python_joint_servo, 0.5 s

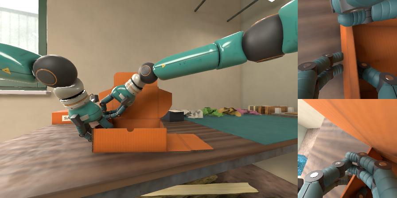R joints 120 38 -86 86 -82 29 -47, 579 177 104, 22 75 -63, 56 -62 -55, 0, tips 0 0 143, 12 5 145, -12 5 145. L joints 98 78 -75 130 -127 65 -8, 533 167 30, 55 -16 -82, -10 -99 13, 9, tips 0 13 144, 12 -13 146, -12 -12 146. Torso joints 367. Base. Head 0 0. Camera 183 0 162, 100 0 0, 0 -100 0
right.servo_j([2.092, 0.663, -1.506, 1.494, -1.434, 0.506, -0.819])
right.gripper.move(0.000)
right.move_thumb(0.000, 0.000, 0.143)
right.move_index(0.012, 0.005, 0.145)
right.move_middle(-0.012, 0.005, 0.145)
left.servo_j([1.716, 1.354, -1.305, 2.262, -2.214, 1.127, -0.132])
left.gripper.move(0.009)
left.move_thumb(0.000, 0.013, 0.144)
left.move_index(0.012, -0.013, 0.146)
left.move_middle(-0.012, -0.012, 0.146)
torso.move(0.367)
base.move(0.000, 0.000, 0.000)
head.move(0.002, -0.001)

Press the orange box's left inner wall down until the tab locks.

right.servo_j([2.062, 0.655, -1.531, 1.476, -1.428, 0.470, -0.854])
right.move_thumb(0.000, -0.003, 0.144)
right.move_index(0.012, 0.007, 0.146)
right.move_middle(-0.012, 0.007, 0.146)
left.servo_j([1.708, 1.352, -1.308, 2.255, -2.220, 1.118, -0.132])
left.gripper.move(0.000)
left.move_thumb(0.000, -0.001, 0.138)
left.move_index(0.012, -0.004, 0.143)
left.move_middle(-0.012, -0.002, 0.142)
